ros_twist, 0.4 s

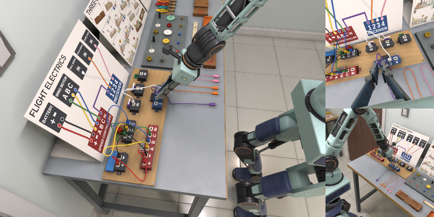R 555 -65 93, 48 0 -88, 0 -100 0, 11. Base. Camera 478 473 764, 8 -57 -82, -99 -13 -1

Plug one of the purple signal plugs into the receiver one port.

twist: {linear: {x: 0.022, y: 0.023, z: -0.054}, angular: {x: -0.01, y: -0.15, z: 0.00}}
gripper: {position: 0.000}
cmd_vel: {linear: {x: 0.000, y: 0.000}, angular: {z: 0.000}}
